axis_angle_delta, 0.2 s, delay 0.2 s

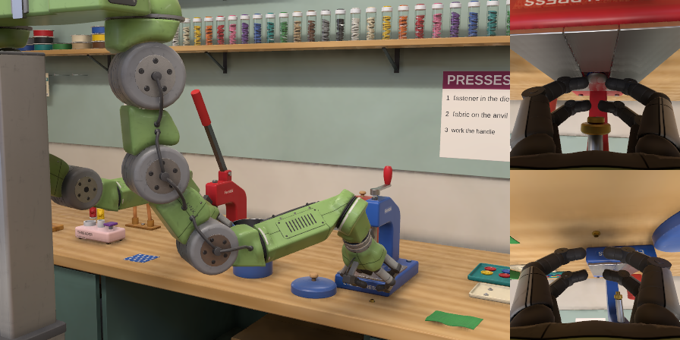R 590 -429 45, 64 -2 -77, 4 100 0, 21, tips 18 -19 131, 18 19 131, -18 19 131, -18 -19 131. L 717 97 54, 68 -6 -73, 8 100 0, 21, tips 18 20 130, 18 -16 131, -18 -13 129, -18 12 129. Camera -763 -949 511, 84 52 -14, 53 -85 0

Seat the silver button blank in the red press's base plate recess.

right position: 0.0 0.0 0.0; gripper: 2.2; thumb: 0.0 0.0 0.0; index: 0.0 0.0 0.0; middle: 0.0 0.0 0.0; ring: 0.0 0.0 0.0
left rotation: -0.13 0.99 0.01 0.5; gripper: 2.4; thumb: 0.0 0.2 0.0; index: 0.0 -0.2 0.0; middle: 0.0 -0.2 0.0; ring: 0.0 0.2 0.0
